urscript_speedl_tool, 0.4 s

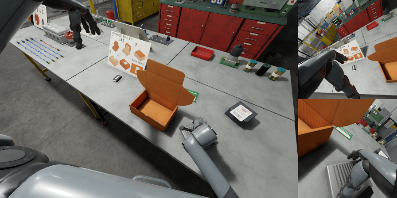R 257 644 271, -3 100 -1, 51 2 86, 96, tips 13 -15 120, 29 107 120, 6 119 116, -19 118 114. L -225 191 442, 0 100 0, -19 0 -98, 96, tips 17 13 122, 29 -106 123, 6 -107 125, -18 -107 121. Base. Camera 686, 0 78 62, 100 0 0

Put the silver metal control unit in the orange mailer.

speedl(in_tool([-0.001, -0.003, -0.001, -0.01, -0.01, 0.12]), a=5) # right
rq_move(5) # right
set_thumb([0.000, 0.011, 0.002]) # right
set_index([-0.001, -0.006, 0.001]) # right
set_middle([0.000, -0.003, 0.001]) # right
set_ring([0.000, -0.006, 0.004]) # right
speedl(in_tool([0.000, 0.000, 0.000, 0.00, 0.00, 0.00]), a=5) # left
rq_move(0) # left
set_thumb([0.000, 0.000, 0.000]) # left
set_index([0.000, 0.000, 0.000]) # left
set_middle([0.000, 0.000, 0.000]) # left
set_ring([0.000, 0.000, 0.000]) # left
set_base([0.000, 0.000, 0.000])
